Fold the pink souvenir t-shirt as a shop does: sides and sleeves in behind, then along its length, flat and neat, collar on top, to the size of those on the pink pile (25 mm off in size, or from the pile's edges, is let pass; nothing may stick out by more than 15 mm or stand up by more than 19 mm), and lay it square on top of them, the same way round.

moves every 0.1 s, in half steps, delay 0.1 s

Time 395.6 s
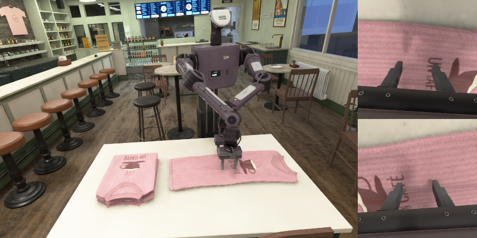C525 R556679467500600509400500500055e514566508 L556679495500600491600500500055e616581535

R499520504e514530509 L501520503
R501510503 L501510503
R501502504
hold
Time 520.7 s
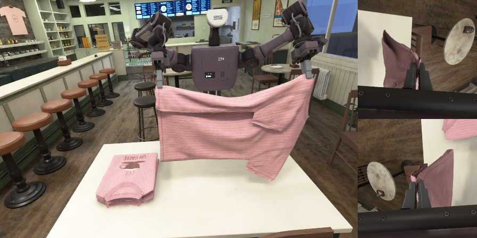C525 R478557449500585447500553585004e447513552 L627557449500585447500447415004e665515547

hold
hold
R499500502
hold
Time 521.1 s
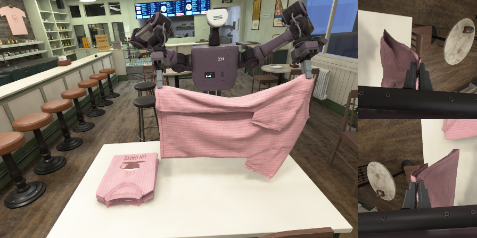C525 R478557449500585447500553585004e447513552 L627558449500585447500447415004e665515547

hold
R499498504500500500500
hold
hold
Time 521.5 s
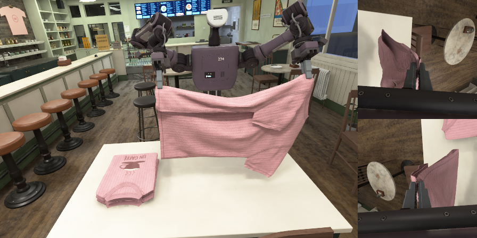C525 R478558449500585447500553585004e447513552 L627558449500585447500447415004e665515547

hold
hold
hold
hold
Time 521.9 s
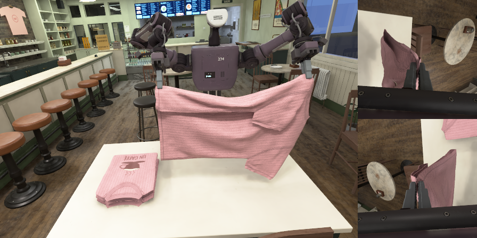C525 R478558449500585447500553585004e447513552 L627558449500585447500447415004e665515547

hold
hold
hold
hold
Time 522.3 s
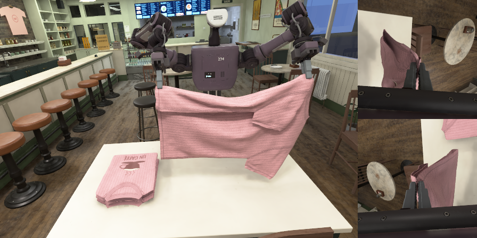C525 R478558449500585447500553585004e447513552 L627558449500585447500447415004e665515547

hold
hold
hold
hold
hold
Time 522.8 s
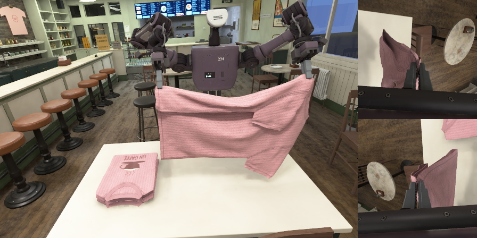C525 R478558449500585447500553585004e447513552 L627558449500585447500447415004e665515547

hold
hold
hold
R498498499 L501498498
R498498493498498499500 L502498494498500499500
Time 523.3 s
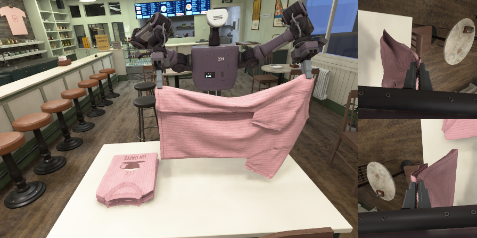C525 R478558449500585447500553585004e447513552 L627558449500585447500447415004e665515547

R496500486496498499500 L504500489496500501500
R496500482496500501500 L506500483494500500500
R494500479494500500500 L507500479494500500500
R495498477494500500500 L508500477494500500500
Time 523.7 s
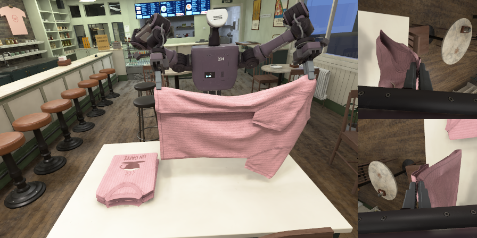C525 R478558445500584445499555584003e447514550 L627558446500583445500445417004e665515546

R494500479494500500500 L507500479494500500500
R494500481 L506500481
R494498485496500501500 L504498487496500501500
R499498491 L503498492
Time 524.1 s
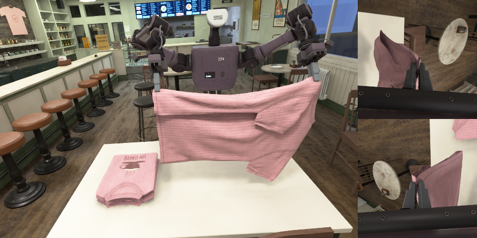C525 R476558440500582442499558582003e448515548 L629558440500582442500442418004e664516544

hold
R499496504498500499500 L501498503498500499500
R499498504
L499496504
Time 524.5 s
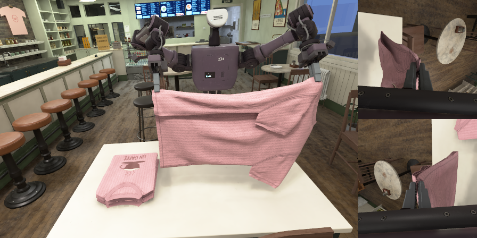C525 R476558439500581441499559581003e448515548 L630559439500581441500441419004e664516544

hold
hold
hold
hold
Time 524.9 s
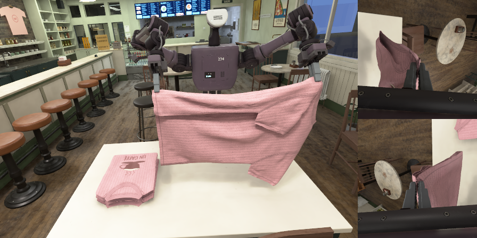C525 R476558439500581441499559581003e448515548 L629558439500581441500441419004e664516544

hold
hold
hold
hold
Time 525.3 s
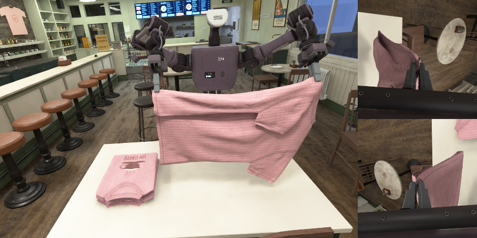C525 R476558439500581441499559581003e448515548 L629558439500581441500441419004e664516544

hold
hold
hold
hold
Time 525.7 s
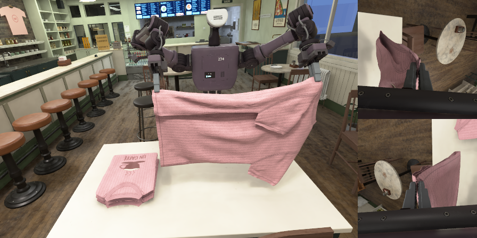C525 R476558439500581441499559581003e448515548 L629558439500581441500441419004e664516544

hold
hold
hold
hold
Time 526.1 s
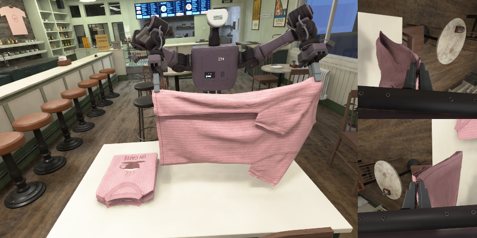C525 R476558439500581441499559581003e448515548 L629558439500581441500441419004e664516544

hold
hold
hold
hold
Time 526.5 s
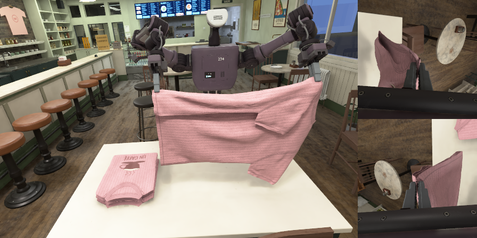C525 R476558439500581441499559581003e448515548 L629558439500581441500441419004e664516544

hold
hold
hold
hold
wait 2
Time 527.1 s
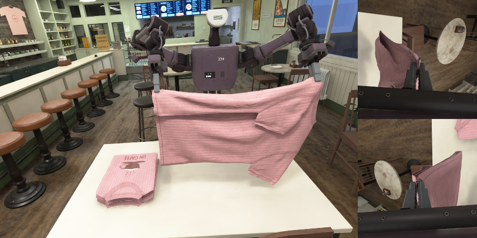C525 R476558439500581441499559581003e448515548 L629558439500581441500441419004e664516544

hold
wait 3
R499502508500502500500 L499504508500500500500
R498508514 L500510513
R496516520502500501500e496502505 L502516520503500499500
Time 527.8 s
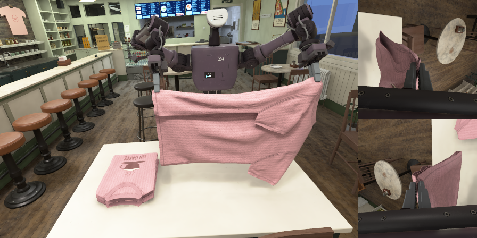C525 R476559439500581441500559581003e448515548 L629559440500581441500441419004e665517544

R494526525504500499500 L504524527504500499500
R493536534506500500500 L504534533506500500500e510508508
R493542540508500501500 L504542539508500501500
R496548545508500501500 L502546545508500501500
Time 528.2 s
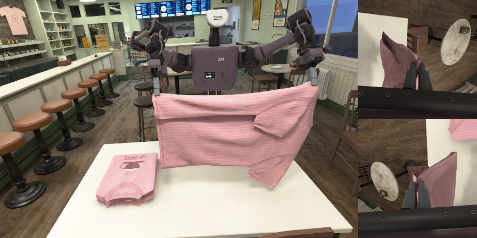C525 R475565444500583444500556583003e445517551 L630565445500583444500444417004e667519546

R499552548511500499500 L501552549511500499500
R500552551513500500500 L500552551513500500500
R498552550515500501500 L500552551515500501500
R498552550517500499500 L500550551515500501500
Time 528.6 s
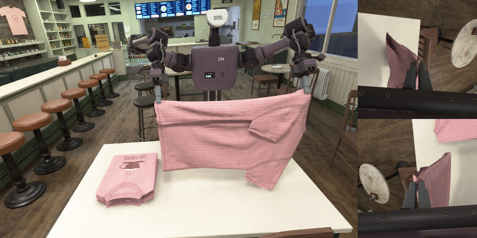C525 R475576454500587451500549587003e440521554 L630576454500587451500451413004e672524549

R500550552517500499500e495506503 L500550551517500499500e504506501
R499546554516500501500 L500546552517500499500
R501542555516500501500 L498542556517500499500
R500540559519500500500 L500540559519500500500
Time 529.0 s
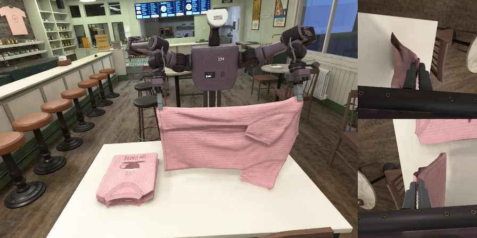C525 R475587465500592462500538592003e438523556 L630587465500592462500462408004e674527551

R499538561519500500500 L501538559519500500500
R499538561519500500500 L501536561519498500500
R501536561521500501500 L500536563521500501500
R500534563521500501500e500502500 L500534563521500501500e499500502
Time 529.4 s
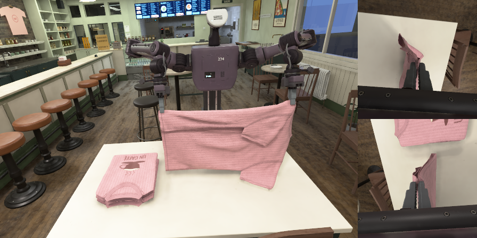C525 R475596477500597475500525597003e435526557 L630596478500597475500475403004e676530552

R498534563521500501500e500502500 L501534561521500501500e497492501
R499534561521500501500e499506497 L501534561521500499500e497492501
R501536561521500499500e499506496 L500534563521500499500e496494499
R499536561521500499500e503494499 L499534561521500501500e496494499
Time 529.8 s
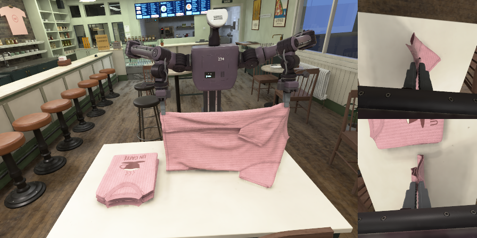C525 R475604490500600490500510600003e434528558 L630604491500600490500490400004e677530554

R499534561521500501500e505490497 L499534561521500501500e497494497
R500530559521500501500 L501532559521500501500e496496494
R501526555519500500500 L501526553519500500500e494498492
R500522544517500499500 L500522544517500499500e496498492
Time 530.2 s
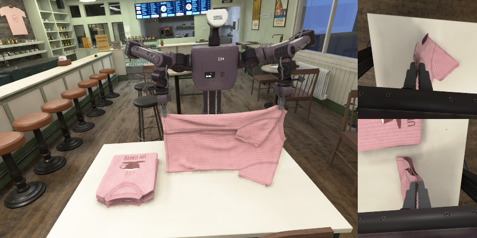C525 R475612503500600506500494600003e434528559 L630612504500600506500506400004e677530555

R499518535513500500500 L501518536513500500500e494498492
R498512525508500501500 L500512525508500501500
R501508517506500500500 L501506517506500500500
R501504511 L501502511
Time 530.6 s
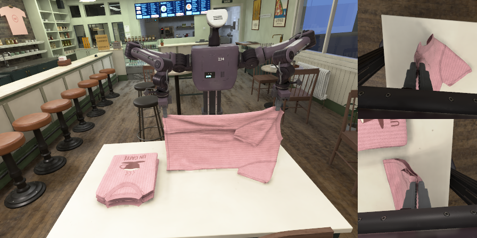C525 R475616511500599516500484599003e434529558 L630616511500599516500516401004e677531554

hold
hold
hold
hold
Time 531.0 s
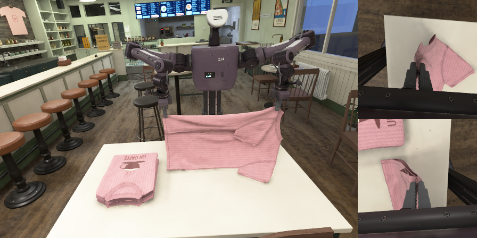C525 R475617512500598518500482598003e434529558 L630617512500598517500517402004e677531554

hold
hold
R499498502 L501500503
hold
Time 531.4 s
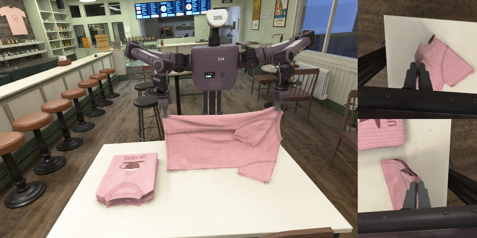C525 R475617512500598517500483598003e434529558 L630617512500599517500517401004e677531554

hold
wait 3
R499500497502500501500 L501498492504500501500
R498502493506500502500 L501500479506500500500
R498506487508500501500 L499506466509498499500
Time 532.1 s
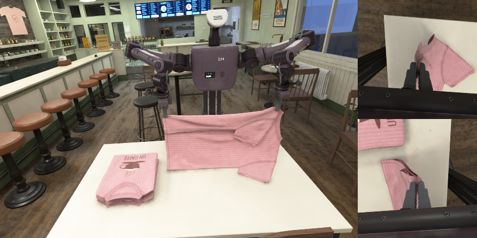C525 R475617511500598518500482598003e434529557 L630617511500598518500518402004e676530553

R497514482508500501500 L499514458509500499500
R499526485506500500500 L499524466506500500500
R499536489504500501500 L498536480504500501500
R499544496 L501546492
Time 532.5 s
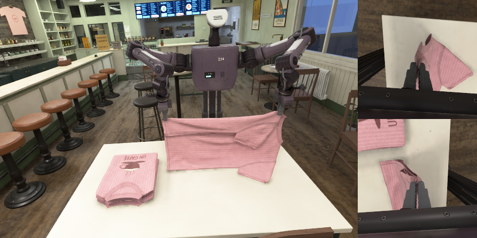C525 R475620507500597524500476597003e438529551 L630620503500597524501524403004e670527543

R500550494500500500500 L502550494
R499546483 L501546484
R499540470e523508463 L499540470e482520465
R499536458e531506458 L501534458e480524460
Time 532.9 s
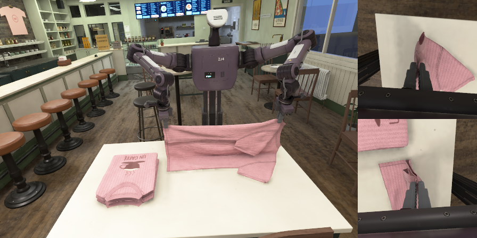C525 R475631505500597525500475597003e440532545 L630631500500597525500525403004e668530538

R499532451 L501532452e476528458
R499530451 L501530452e470526456
R500528456 L500530454e467518460
R500528456 L500528456498500499500
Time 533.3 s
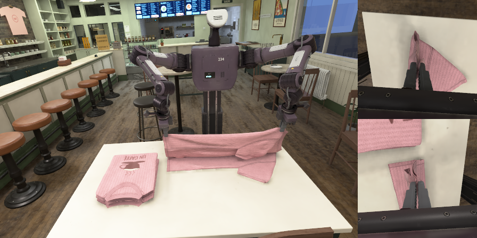C525 R474639494500597525500475597003e447535536 L630639489500597525500525403004e663536529

R500528456496500501500 L499528458496500499500
R500526456e525534468 L500526456e473532468
R499524458 L500524456496500501500
R498522461498500499500 L501522460
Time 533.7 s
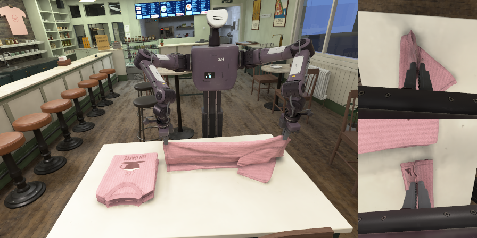C525 R475645483500597523500477597003e452540529 L630645479500597524500524403004e657540522

R501518466496500501500 L501516466
R499512479496500501500 L501510479498500499500
R498506487 L502506488
L501502496498500499500
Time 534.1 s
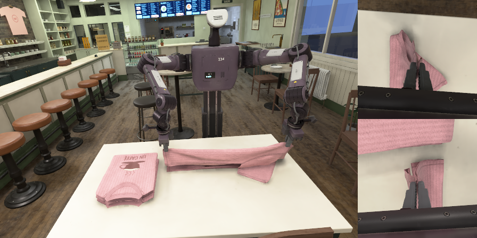C525 R475650476500598522500478598003e457544525 L630650471500597522500522403004e652544518

hold
hold
hold
hold
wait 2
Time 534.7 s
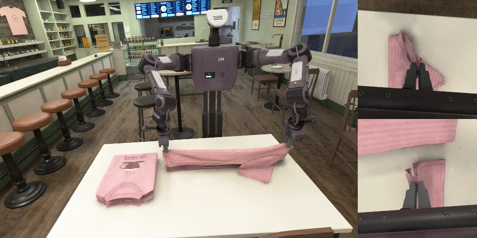C525 R474650475500598521500479598003e458544524 L630650470500598521500521402004e652544518

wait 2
R501498504 L500498506
R502502513508500501500 L499500516508500501500
R500506525519500500500 L499504529517500499500
R499518529523500499500 L499516534521500499500
R499528521521500501500 L499528527521500501500
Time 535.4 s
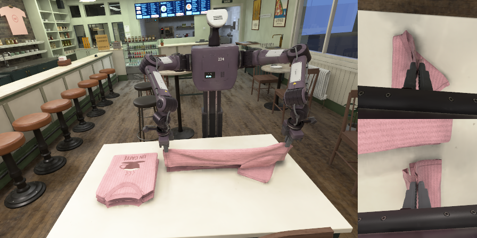C525 R475651477500596528500472596003e461546522 L630651473500596527500527404004e650545516

R500548494 L499548496
R502566463496500501500 L501566465498500499500
R501568439483500501500 L501570439484500499500
R500560429475498500500e539572492 L499560428473500499500e471564492
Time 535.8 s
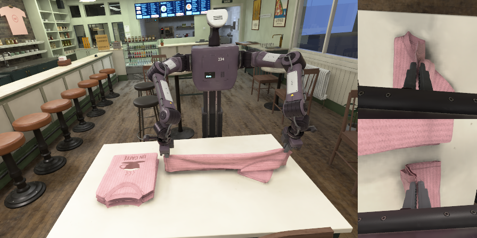C525 R475661475500594535500465594003e471556516 L630661472500594535500535406004e641554511

R500544430468500500500e515558501 L499544432468500500500e495554503
R499534441466500499500e493538508 L502532442468500500500
R496518454468500500500e475516513 L502518454468500500500
R498510468470500501500 L500508468470500501500
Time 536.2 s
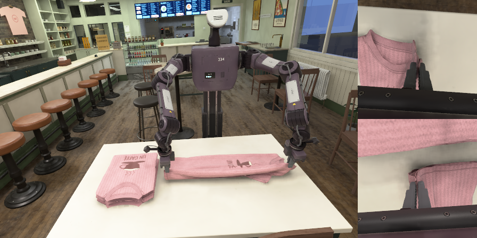C525 R475672459500599515499485599003e474567516 L630672456500599515500515401004e639564511

R499502479477500501500 L501502479475500500500
R500500487484500499500 L498498487484500499500
R499498496490500499500 L500498494492500499500
R500498500
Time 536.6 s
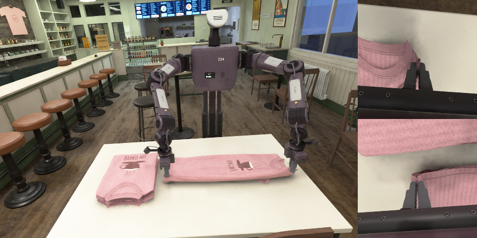C525 R475674454499600498499502600003e465566520 L630674451500600498500498400004e646563514

hold
L499498504498500499500
hold
hold
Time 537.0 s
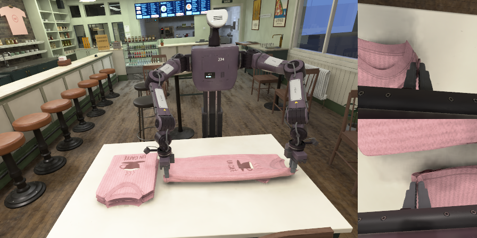C525 R475674453500600496499504600003e464566520 L630674450500600496500496400004e647563514

hold
hold
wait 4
R498498499498502499500 L500498500497498501500
R498500493496502499500 L501498496496498501500
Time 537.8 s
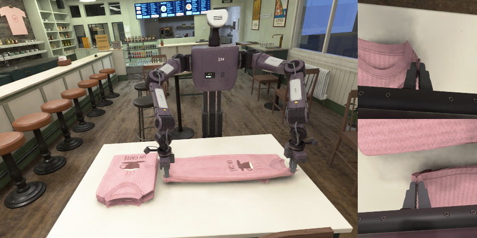C525 R475674453500600496499504600003e464566520 L630674450500600496500496400004e647563514

R501500485494500500500 L500498494494500500500
R500500481492500499500 L499500489494500500500
R499500479492500499500 L502500488492500499500
R498500480491500501500 L501500490492500499500
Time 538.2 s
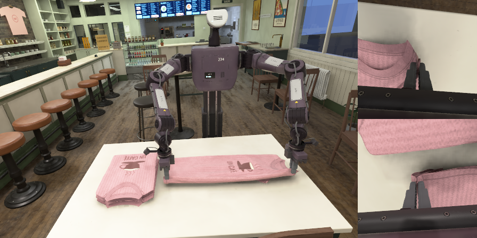C525 R475674450500600493500507600003e465567520 L630674448500600493501493400004e648563515

R499498485 L500498494494500500500
R499498491496500501500 L501498496496500501500
hold
R499498502 L499498502498500499500
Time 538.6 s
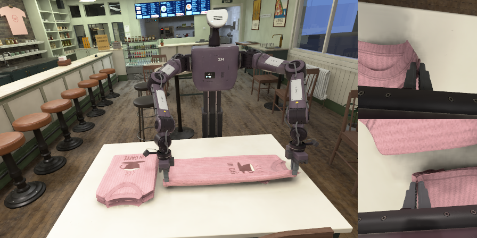C525 R475675446500599488500512599003e467568520 L630674446500599488501488401004e649564515

hold
hold
hold
hold
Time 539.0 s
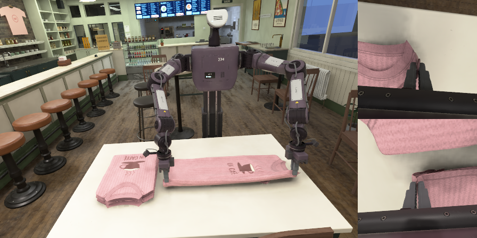C525 R475675445500599488500512599003e467568520 L630674446500599488501488401004e649564515

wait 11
R499502502498500499500 L499504502
R499508502 L499510502498500499500
R500516500496500501500 L500516500496500499500
R502522501 L499520497494500500500
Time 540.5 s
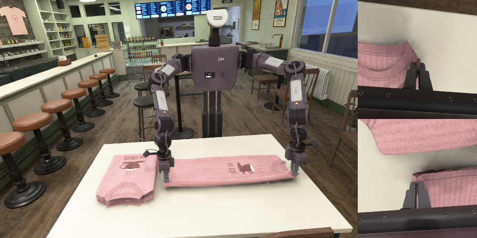C525 R475676445500599487500513599003e467569520 L630676446500599487501487401004e648564515

R502526501496500501500 L499524497
R503526499494500500500 L498528499496500499500
R503526499 L496526501496500499500
R502524501 L496524501496500501500
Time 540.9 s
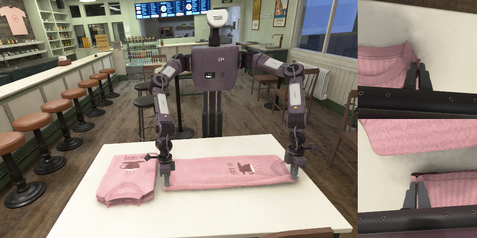C525 R475682444500599484500516599003e468572520 L630682445500599484501484401004e647568515

R501518503498498499500 L498518499
R501510503 L499510502
R501504504 L499502504
hold
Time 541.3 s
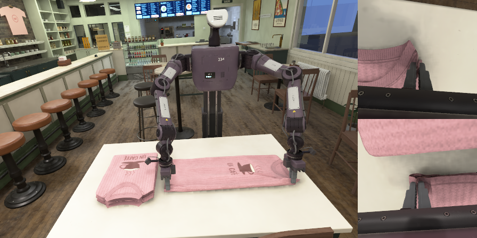C525 R476686443500599483499517599003e471576520 L630686444500599483501483401004e646571515

hold
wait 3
R499500504500502500513 L497498501500500500512
hold
hold
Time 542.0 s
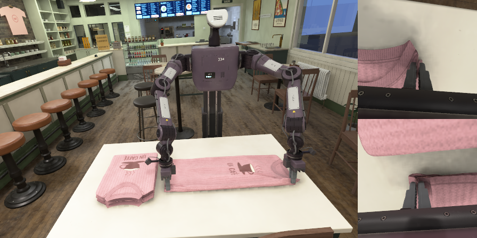C525 R476686443500599483500517599003e471576520 L630686444500599483501483401004e645571515

R499498504497500501500 L499498502498500499500
L499498502496500499500
R499498504496500501500 L499498502496500499500
R500498500 L499496496496500501500
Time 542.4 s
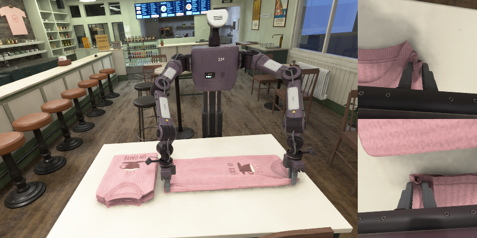C525 R476686443500598482500518598016e470576520 L629686444500598482500482402016e646571515

R499498496496500499500 L499496489496500501500
R501498492494500500500 L499498483496500501500
R499498489494500500500 L498498480496500501500
R499496489496500501500 L499496479494500498500
